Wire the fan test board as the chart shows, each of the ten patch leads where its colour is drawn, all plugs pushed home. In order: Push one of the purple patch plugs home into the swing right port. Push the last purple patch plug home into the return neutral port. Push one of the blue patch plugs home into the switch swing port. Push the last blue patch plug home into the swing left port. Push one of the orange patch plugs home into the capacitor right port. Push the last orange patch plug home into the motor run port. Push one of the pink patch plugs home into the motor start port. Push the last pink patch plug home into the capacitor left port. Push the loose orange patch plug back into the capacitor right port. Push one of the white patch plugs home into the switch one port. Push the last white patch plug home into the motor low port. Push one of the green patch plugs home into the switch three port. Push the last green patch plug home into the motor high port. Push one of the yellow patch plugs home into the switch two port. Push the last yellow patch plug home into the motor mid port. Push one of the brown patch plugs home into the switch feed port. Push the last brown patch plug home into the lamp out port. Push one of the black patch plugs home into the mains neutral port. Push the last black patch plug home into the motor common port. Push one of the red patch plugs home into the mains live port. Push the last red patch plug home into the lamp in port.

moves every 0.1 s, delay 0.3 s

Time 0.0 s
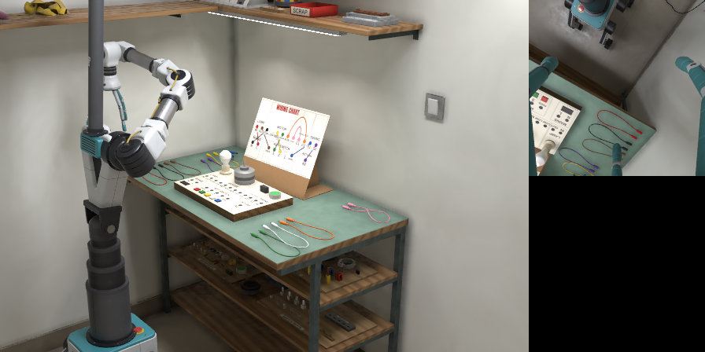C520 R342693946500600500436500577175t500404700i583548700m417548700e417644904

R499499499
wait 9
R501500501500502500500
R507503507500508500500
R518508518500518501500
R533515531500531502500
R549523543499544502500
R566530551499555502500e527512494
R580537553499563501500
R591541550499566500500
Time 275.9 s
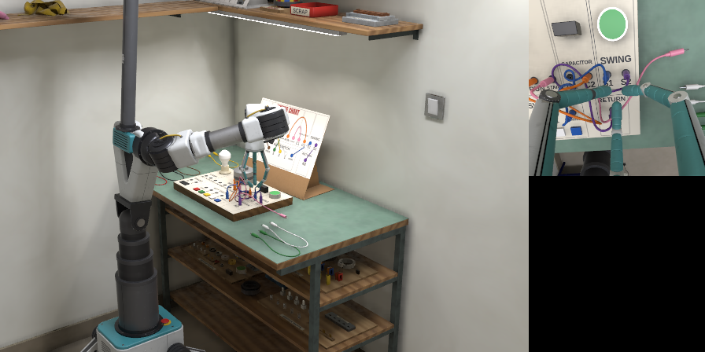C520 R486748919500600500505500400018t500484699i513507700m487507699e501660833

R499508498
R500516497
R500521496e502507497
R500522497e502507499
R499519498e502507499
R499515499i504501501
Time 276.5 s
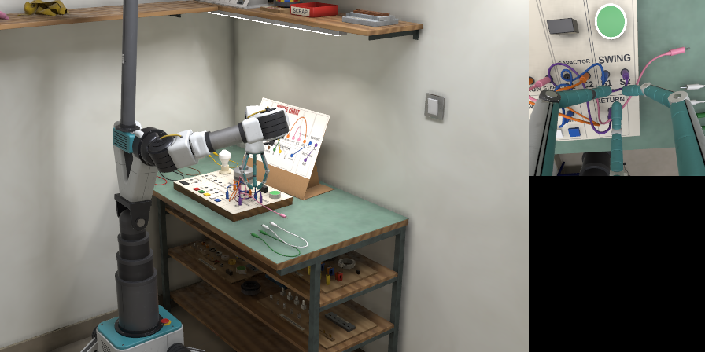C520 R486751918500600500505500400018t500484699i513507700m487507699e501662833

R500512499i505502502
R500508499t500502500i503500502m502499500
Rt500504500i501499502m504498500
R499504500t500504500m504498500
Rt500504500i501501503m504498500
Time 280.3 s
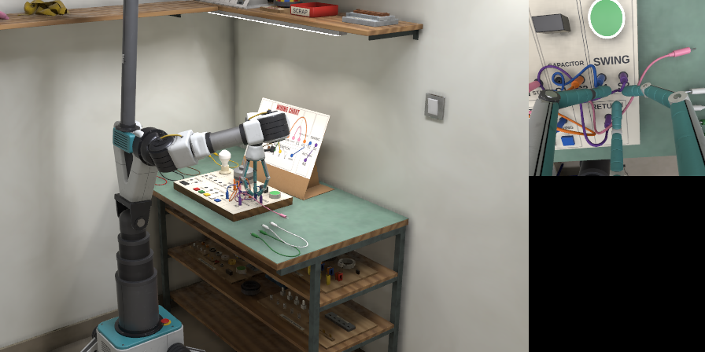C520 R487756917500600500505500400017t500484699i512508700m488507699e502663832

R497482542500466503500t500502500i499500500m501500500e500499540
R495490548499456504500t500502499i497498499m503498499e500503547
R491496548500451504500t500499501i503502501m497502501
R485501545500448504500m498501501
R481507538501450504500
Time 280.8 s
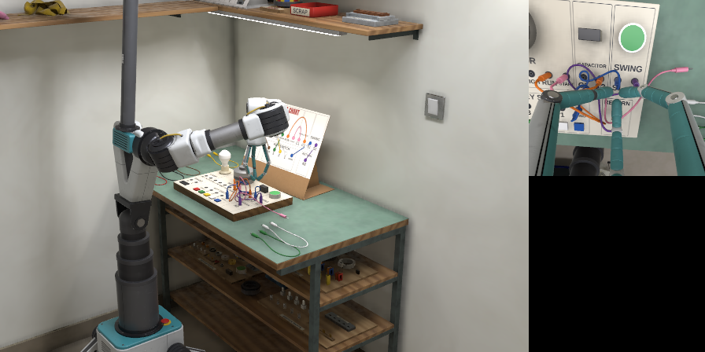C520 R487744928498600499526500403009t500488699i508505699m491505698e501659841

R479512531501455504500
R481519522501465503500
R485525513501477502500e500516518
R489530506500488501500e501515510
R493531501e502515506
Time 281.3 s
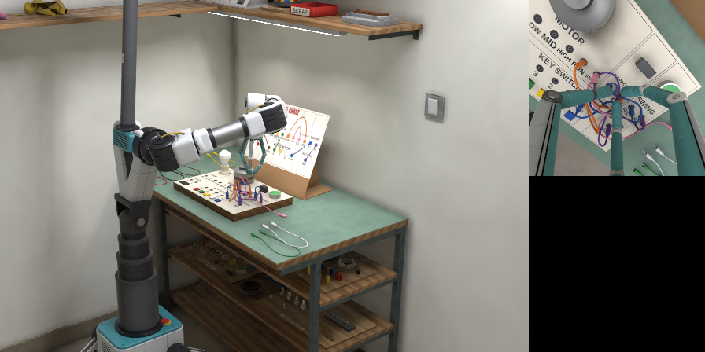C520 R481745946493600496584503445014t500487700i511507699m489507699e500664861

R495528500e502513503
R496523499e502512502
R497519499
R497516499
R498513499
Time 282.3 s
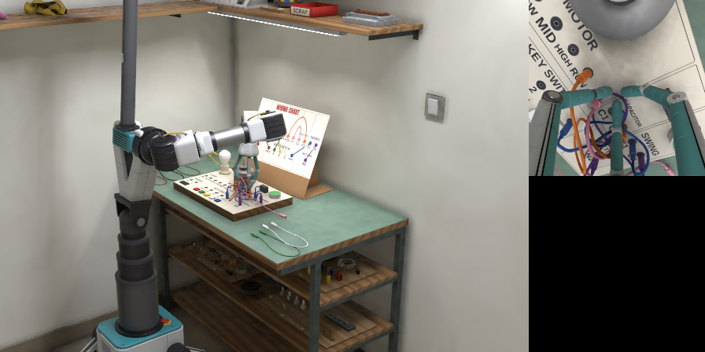C520 R476764949492600494593505464014t500487700i511507699m489507699e501673868

R498500500
Rt500503500i498498500m502499500
Rt500506500i496497500m504498500
Rt500506500m504497500
Rt500506500i496497500m504497500
R499500500t500506500i496497500m504497500
Rt500506500i496497500m504497500
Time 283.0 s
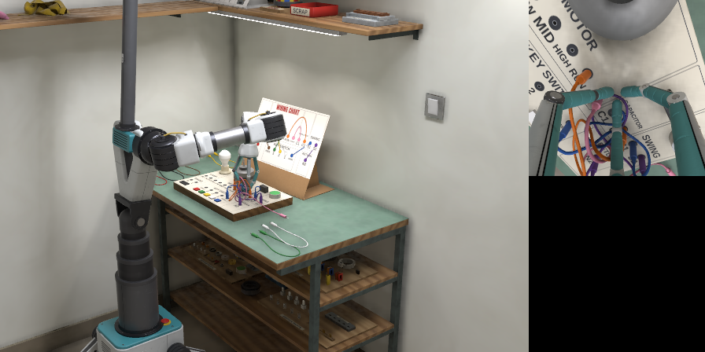C520 R476765949492600494593505464009t500490700i510506699m490506699e501674868

Rt500507499i495497500m505497500
Rt500503499i495497500m506496499
Ri494496499m507495498
Ri493496499m503497499
Rt500508497i493496497m508495496
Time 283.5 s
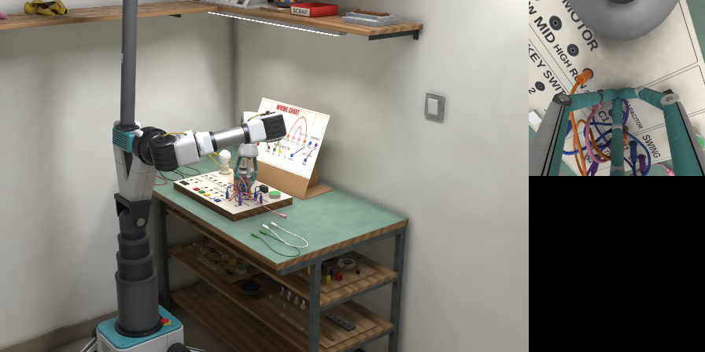C520 R476765949492600494593505464000t500495701i506503701m494505701e501674868

Rt500513495i488493494m513492494
Rt500515495i485492493m516491493
hold
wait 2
R500500498
R503500497
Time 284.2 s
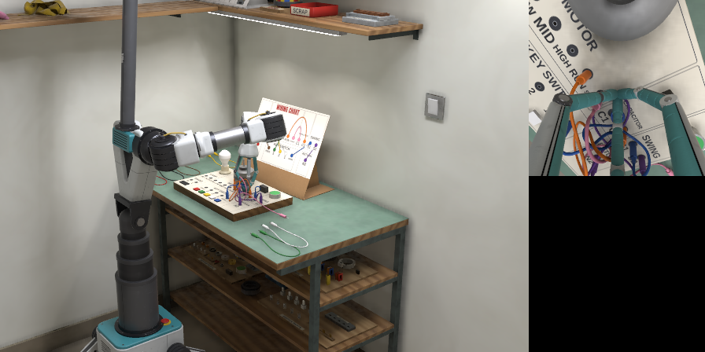C520 R476765949492600494593505464000t500496701i504503700m495504700e501674868

R505500495
R507501494
R508501493
R507500494t500514494
R506500495500500499500
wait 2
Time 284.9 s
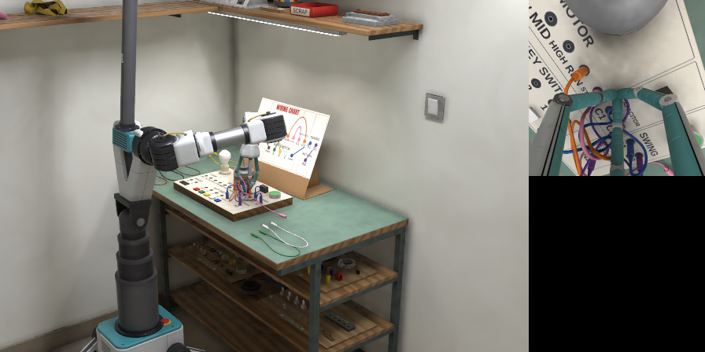C520 R478765947492600495593506464000t500495701i504503700m495504700e501674866

hold
hold
R501500498
R503500496
R505500494
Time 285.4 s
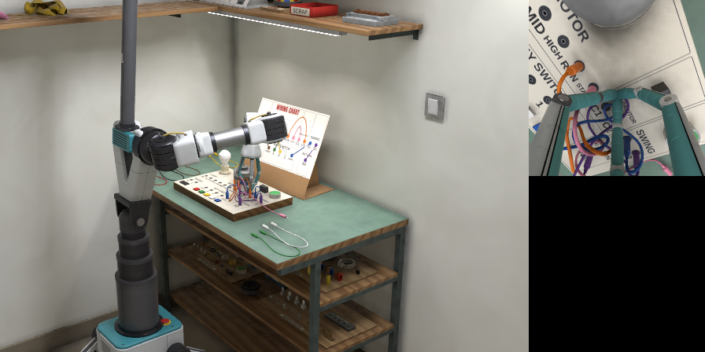C520 R479765946492600495593505464000t500495701i505503700m496504700e502674864

R507500492
R506498492
R506496493
R503491495
R501486497t500513495
R500485498
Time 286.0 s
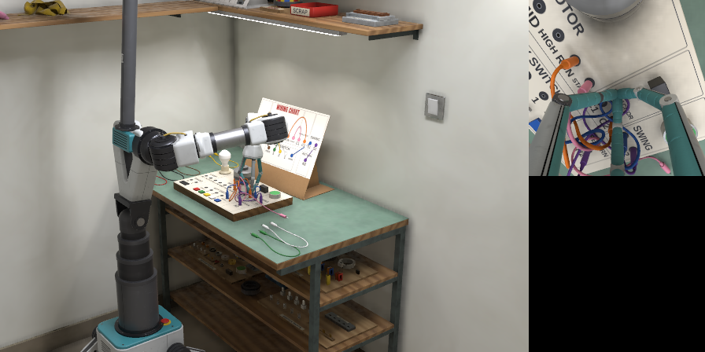C520 R481765944492600495593505464000t500496700i505503700m496504700e502674862

R500487499
hold
hold
hold
hold
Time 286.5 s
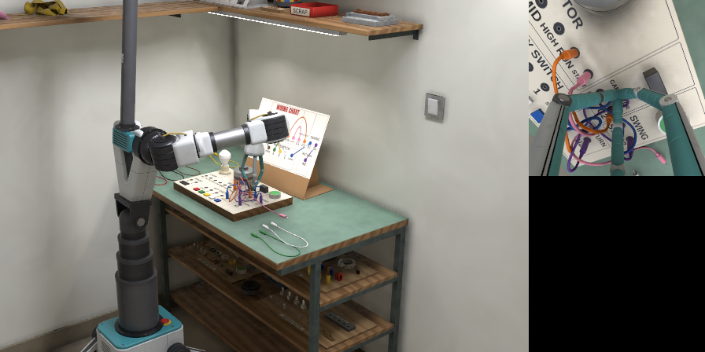C520 R483761943493600495593505464000t500496700i505503700m496504700e502672860

R499495501
R501492503
R502487504
R503486505
R503486505
R503488505
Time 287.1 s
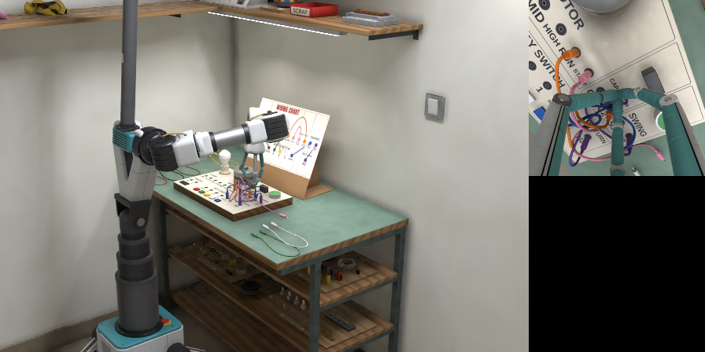C520 R483758943492600495593505464000t500496700i504504700m497504700e502671860

R501492503
Rt500508497i490494496m509493496
hold
hold
Rt500505498i494496497m506496497
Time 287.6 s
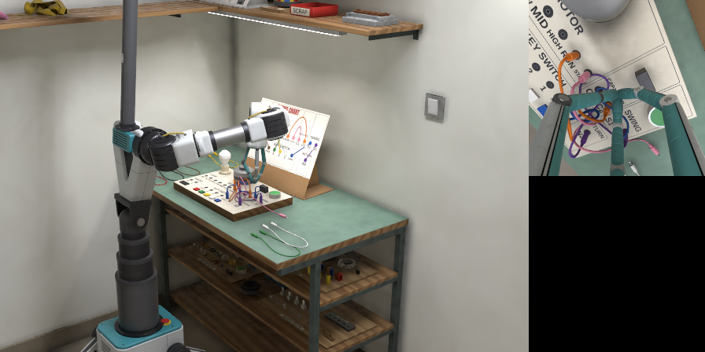C520 R485754945493600495593505464000t500496700i504503700m496504700e502670861

Ri495496497m505496497
Ri494496497m506496497
Ri493496497m507495497
hold
R497501501500502499500t500504498i494497498m505496498
R494503502501506498500t500498499i500500499m500500499e500499499
R490507503502512497500t500492499i505503499m495503499e499496501
R486511504503518495500t500491499i507504499m493504499e499497502
R484514504503520494500t500494500e499498502
R484515504503518495500i502501500m497501500e499501506
R486514503502513496500
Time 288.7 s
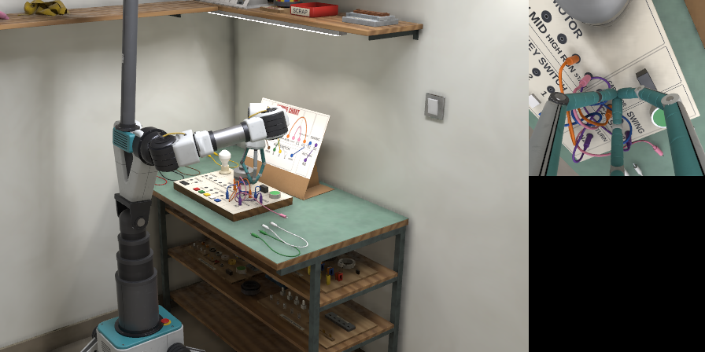C520 R483755945494600496591504458003t500492699i506504699m494504699e501669861

R488513502
R490511501
R492510500500501500500m499498500
R495508500
R497506500m499496501
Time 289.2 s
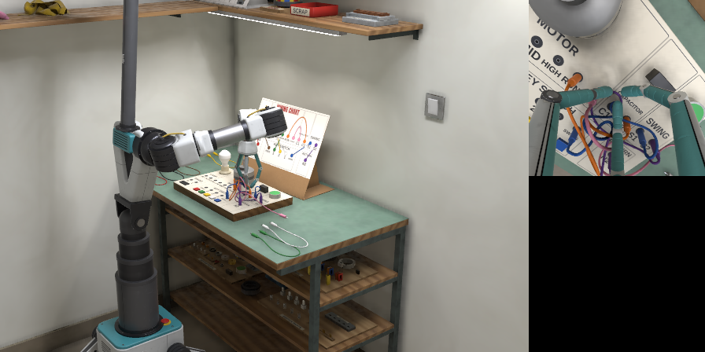C520 R478761947500600500579500439015t500486699i511507699m489508699e501668863

R498504501
Rm499495500
Rm498496500
Rm498496500
hold
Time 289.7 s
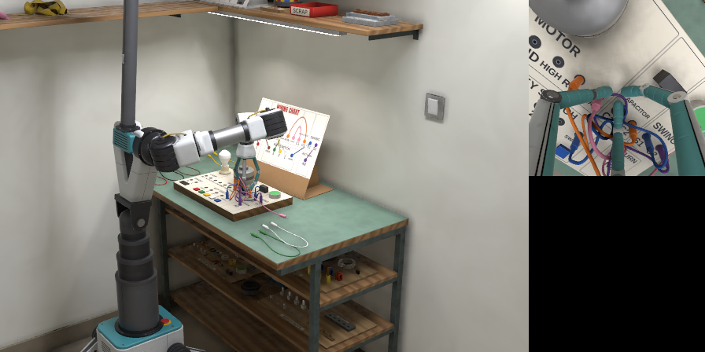C520 R477765947500600500579500438014t500486699i511507699m489508700e501670864

Rm499496500
Rt500504500i497498500m504496500
R498500500
Rt500504500i496498500m505496499
Rt500504500i496498500m505496499
Rt500504500i497498500
Rt500505500i496498500m504496500
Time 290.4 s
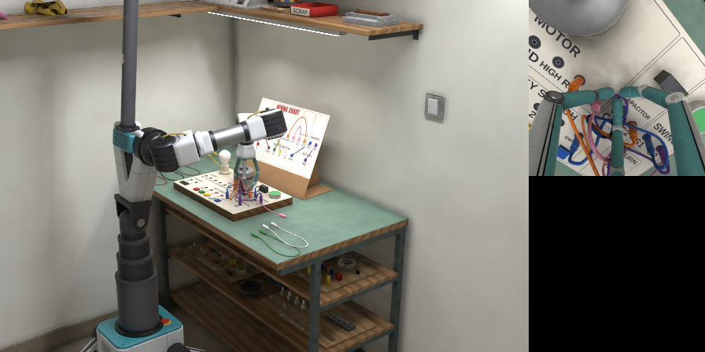C520 R477765947500600500579500438007t500490699i509505699m492506700e501670865

Rt500505500i496497500
Rt500505500i496497500m505495500
Rt500506499i495496499
Rt500507499i494496499m506494499
Rt500504499i495497498m505495498
Rt500509496i489493495m511491495
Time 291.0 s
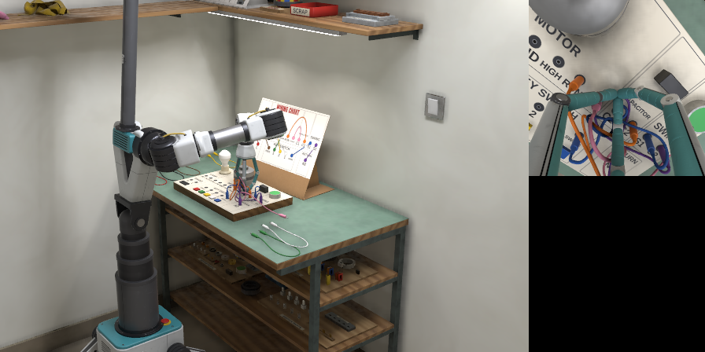C520 R477765947500600500579500438000t500495701i506504701m494505701e501670865

Rt500515494i483489492m518488492
Rt500516494i481488491m519487491
Rt500515494m520486491
hold
R501501501500497500500m519487491
R503501501500493500500t500514494i482488491
R506501499500488500500
R509501498501483499500t500509496i488492494m513491494
R511501495501480499500t500511496i486492494m514491494
R512501493500479499500t500513495i485492493m515491493
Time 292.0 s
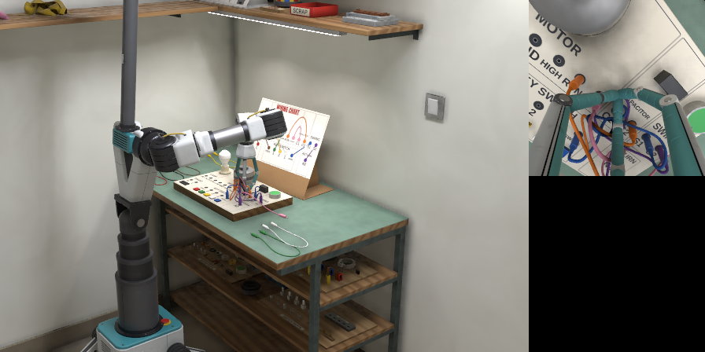C520 R477765947500600500580500441000t500497700i505504701m495505701e501670865

R512501490500481499500t500514495i484491493m517490492
R511501489499483499500t500515494i483490492m518490491
R510501487500486500500t500517494i481490491m520489491
R510501487499489500500
R509501487499491500500
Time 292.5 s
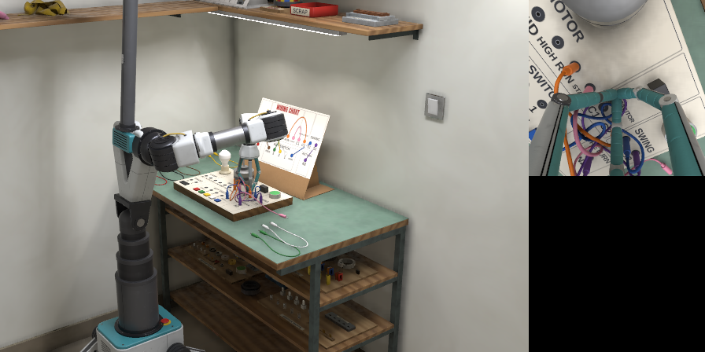C520 R480765946500600500593501464000t500495700i504502700m495503701e502672861

R508501489499493499500e501498491
R506501492500495499500e501500492
Re500498496
hold
hold
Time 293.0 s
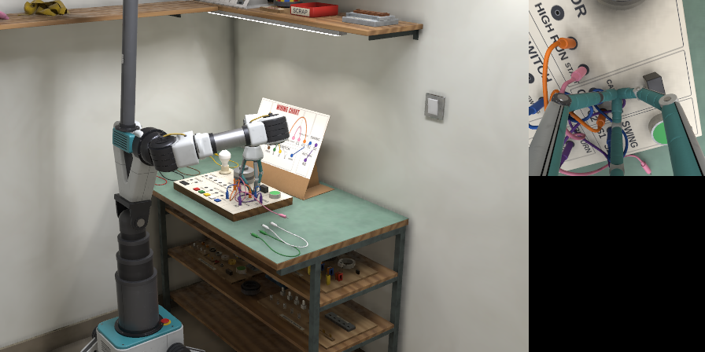C520 R484765941499600500598501480000t500495700i505502700m495503701e503673856

hold
R499500500t500516494i482490492m519489491
R497500503t500515495i483491493m518490492
R495499506t500514495i484491493m517490492
R494499508t500513495m516490492
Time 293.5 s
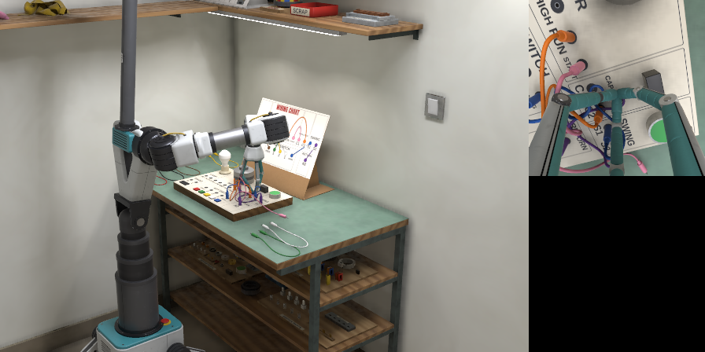C520 R485765941500600501598501482000t500495700i505502700m495503701e503672855

R495499507t500507496i490494494m511493494
Rt500498498i499499497m501498497
Rt500491500i506503499m494502499
Rt500491500i507504500m493503499
Rt500493501
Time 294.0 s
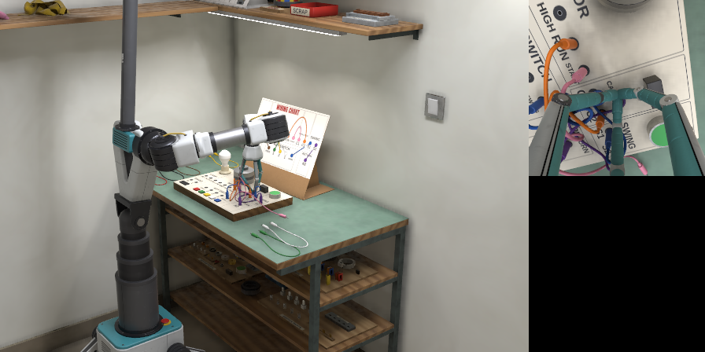C520 R484765943500600500598500482000t500496699i505503700m495504701e503671858

hold
Rt500498500
R498498500t500498500
R498497500t500499500
R498495501
R499491501
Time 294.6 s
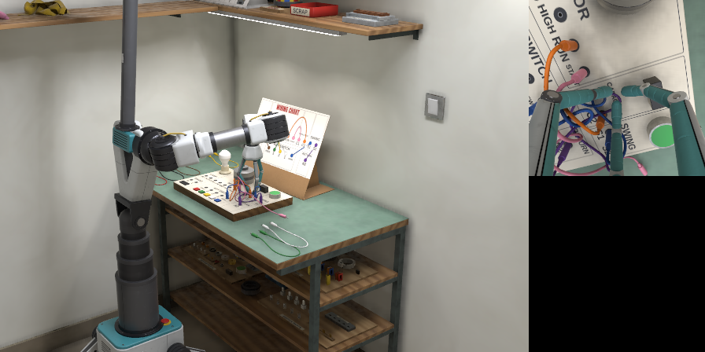C520 R483765943500600500598500482015t500486699i512507699m488506699e503671858

R499487502t500501500
R499481503
R498478504
R498479505
R498483504
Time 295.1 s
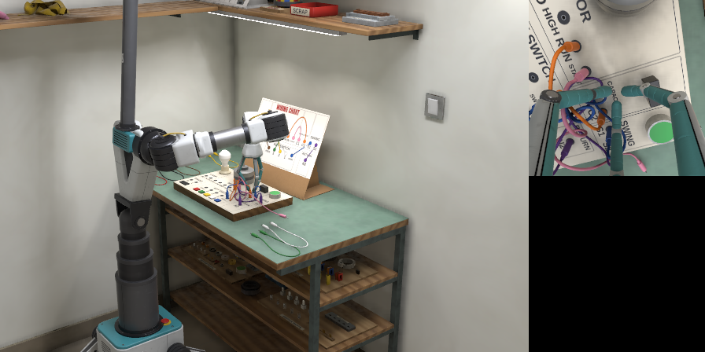C520 R483762943500600501598500482015t500486699i512507699m488507699e502670858

R498489503
hold
hold
R499499500
hold
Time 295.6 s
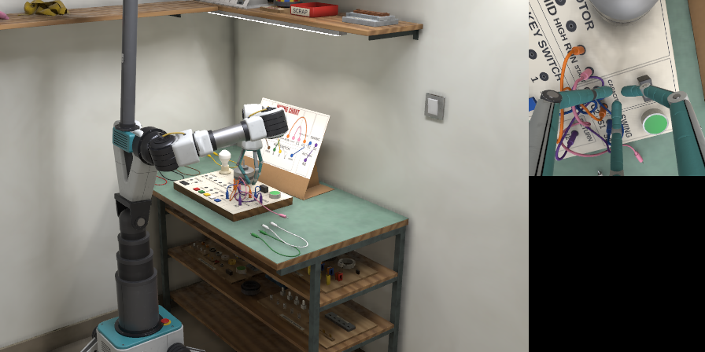C520 R483755945500600501598500482015t500486699i512507699m488507699e502667858

R499499500500501500500t500499500i501500500m499501500
R498496500500506500500
R497491500499512500500
R495484501499523500500
R493479501500532500500
R490476502500539500500e495484501
R488477501500542500500e494481501
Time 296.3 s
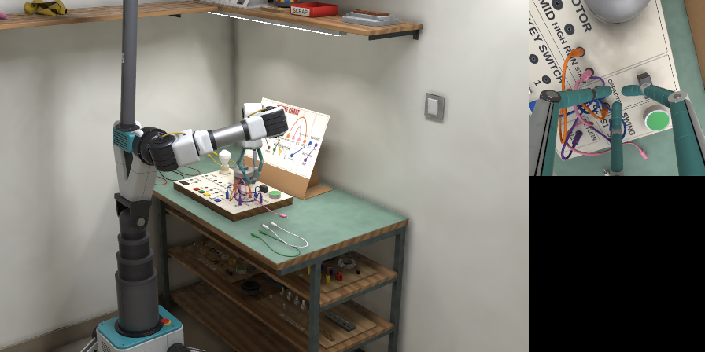C520 R483753945500600500597500474017t500485699i513507700m487507699e501667859

R483482503500543500500
R479487504500543499500
R475494504500542500500
R475498504500539500500
R479505503500531500500
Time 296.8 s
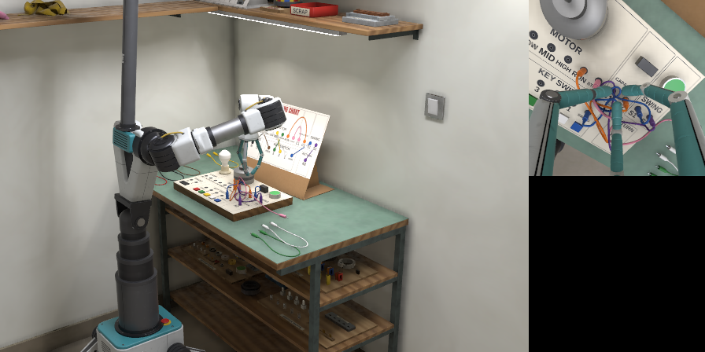C520 R479745946500600500566500425017t500485699i513507700m487508699e499660859

R484512502499521500500
R491520501500512500500e500506507
R496525500i499500500e502509504
R498525499t500501500
R499521500500500500500
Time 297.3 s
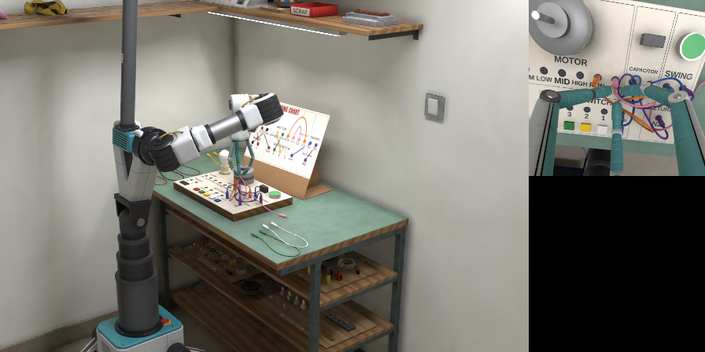C520 R470746947500600500524500403017t500485699i513507700m487508699e497656864

R499515500
R499509501t500502500i498499500m502499500
Rt500505500i496497500m503498500
R498501500i496497500m503498500
Rt500505500i496497500m503498500
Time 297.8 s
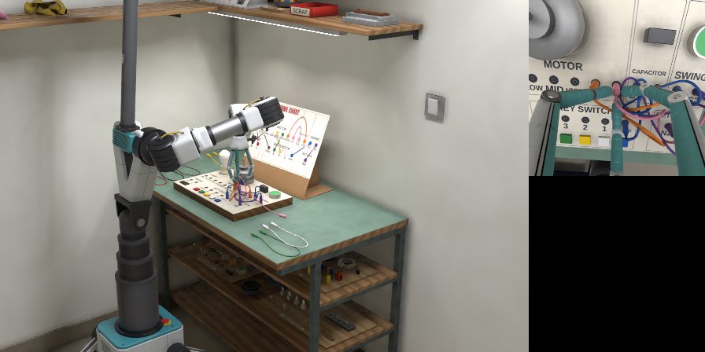C520 R470756947500600500522500402016t500486699i512507699m487508699e498660866

Rt500505500i496498500m503498500
R499499500t500505500i495498500m503498500
Rt500499500i500500499m504498501
Rt500504499i495497498m504498499
Rt500509497i489493496m509495496
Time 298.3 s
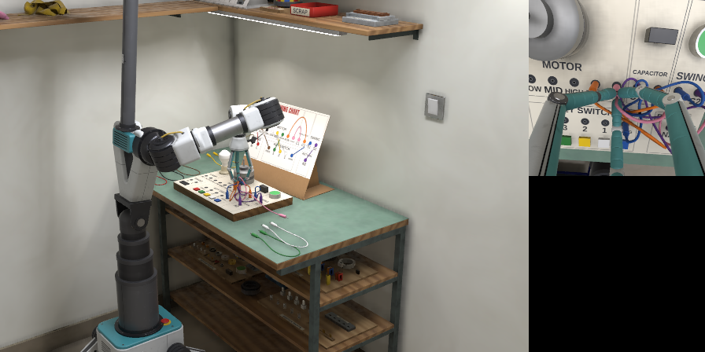C520 R470757947500600500522500402004t500493700i507504700m492505699e498660866

Rt500508497i490494496m507496496
hold
R499501500
R499503500i491495497
R499507500
R499511500t500508497i490494496m508495497
R499514499i489493496m509494497
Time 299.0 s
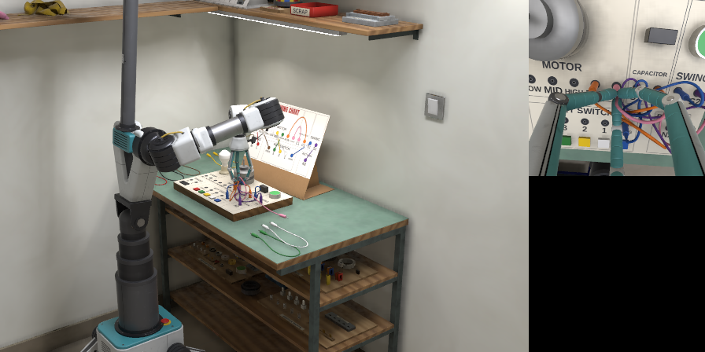C520 R470757947500600500522500402002t500493699i506504700m493504699e498660866

R500516499t500509497i488493495m511494496
R500517499
R500517499
R499514498
hold
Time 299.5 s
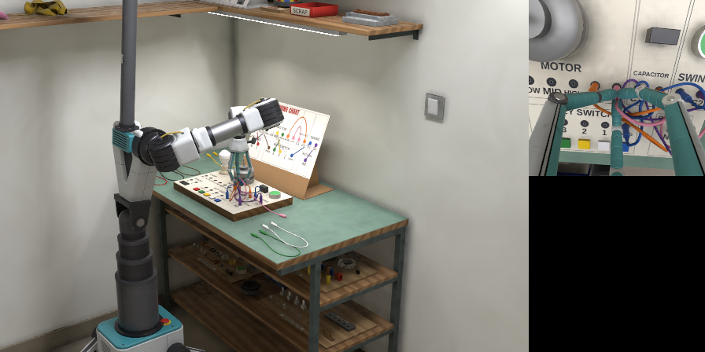C520 R470758947500600500522500402001t500494699i505503699m492504699e498661866

hold
R499511498
R499507498
R499502498
R499498498i489494497m511495497
R498494498t500505498i494497498m507497498
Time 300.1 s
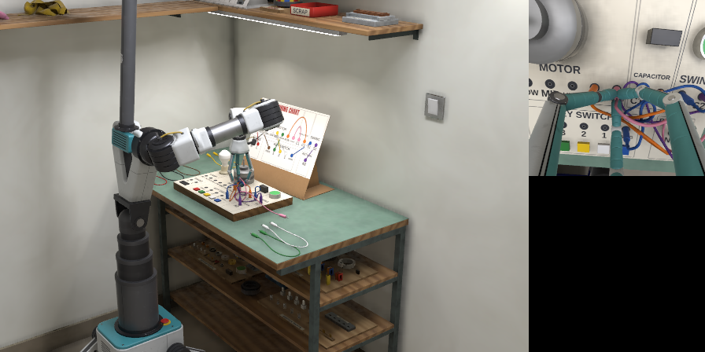C520 R470759947500600501522500402001t500494699i505503698m492504698e498662866

R498490498t500496500i502502500m500501500
R498483498t500491500i508505500m495504500
R499475499t500496501i504503501m498502501
R500470501t500494501i507504501m494504501e496486496
R501468503t500496500e496486496
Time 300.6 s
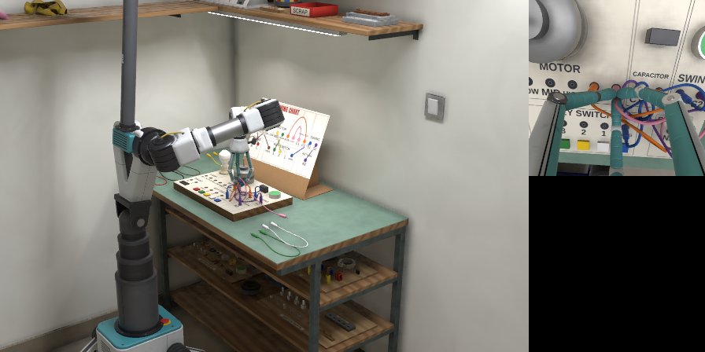C520 R470758947500600500522500402004t500492699i506503699m492504699e498662866

R502471504e496488498
R502478504e498493498
R502487503
hold
hold
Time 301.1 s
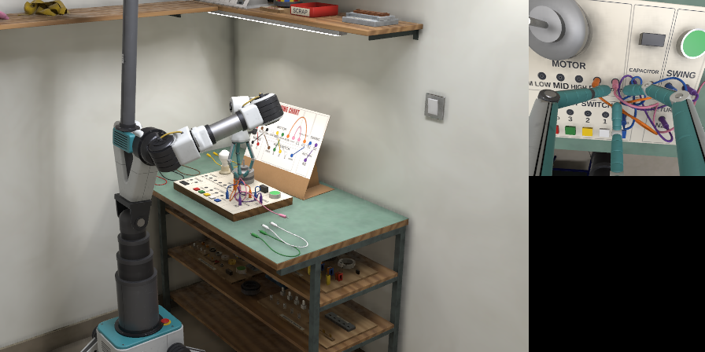C520 R471747947500600500522500402022t500483699i515509700m485509700e497656864

hold
R501494497
R504487494500501500500
R510478487500504500500
R516472480500507500500
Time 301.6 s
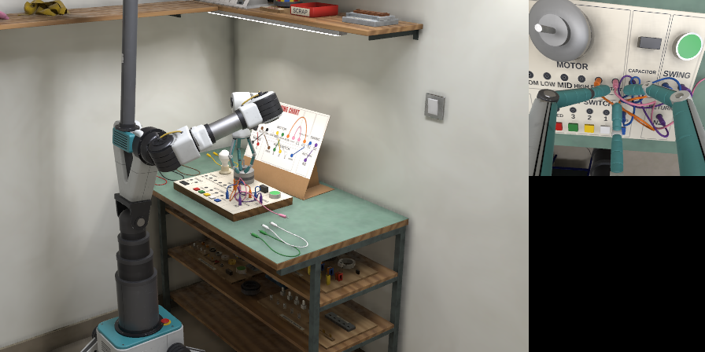C520 R472743948500600500522500402022t500482699i515509700m485509700e496655864

R525470470500512500500
R533471461500517500500e503493453
R540478453500523500500e503497446
R545485447499527500500e502500440
R547495444499529500500e501506441
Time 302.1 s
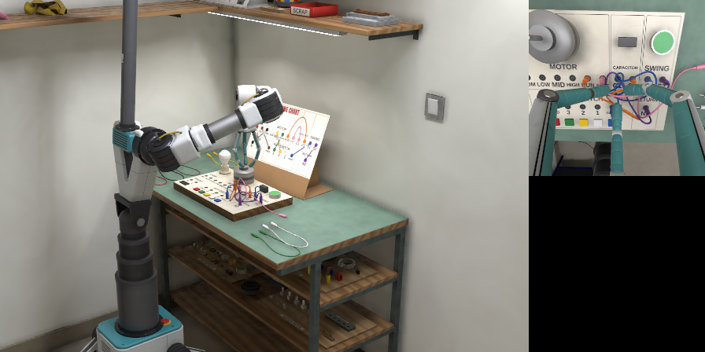C520 R479734940500600500512500401022t500482699i515509700m485509700e497652855

R547502444499529499500
R544513449499529499500
R539524455499529499500
R531537464500527500500
R525548471500524500500e502523474
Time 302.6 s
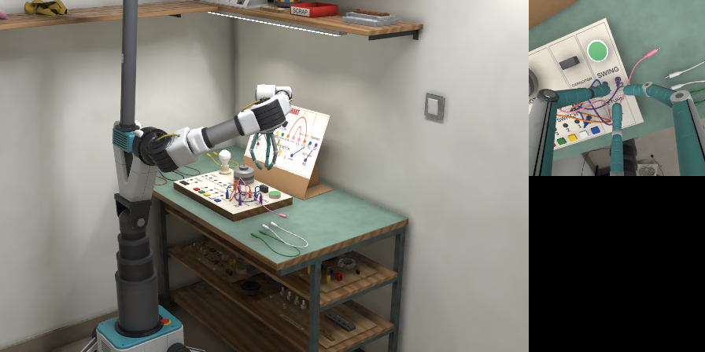C520 R499730917500600500472500404022t500482699i515509700m485509700e498652831

R517551479500519499500
R512548485499514499500
R507538490499509499500
R504528493
R502515497500502500500
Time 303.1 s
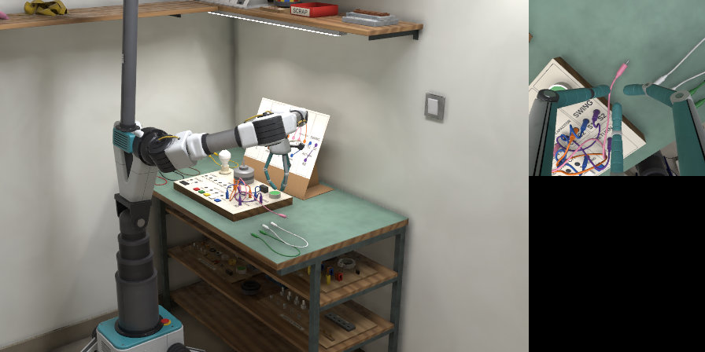C520 R512748903500600500440500420022t500482699i515509700m485509700e498661817

hold
R499500500
hold
hold
R499506499
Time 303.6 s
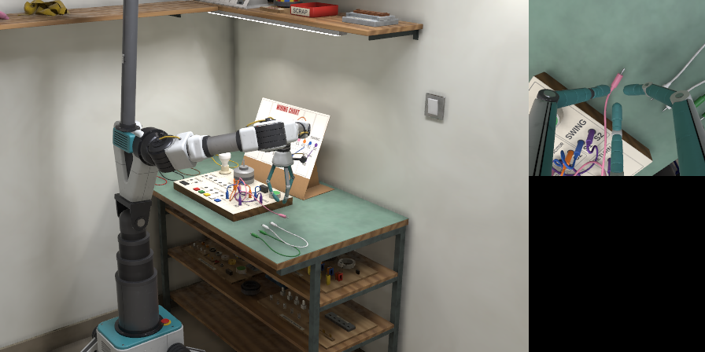C520 R514758901500600499435499424022t500482699i515509700m485509700e500666815

R499514499500500499500
R498527498e504518498
R498534497501500499500e504522496
R499534497e504522498
R499528498
R499518500
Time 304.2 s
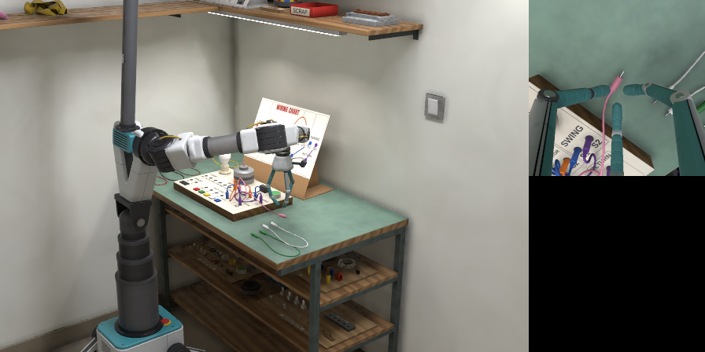C520 R514763900500600499435500424022t500482699i515509700m485509700e500668815

R498511501
R499505501
hold
hold
Rt500503500i497498500m503498500
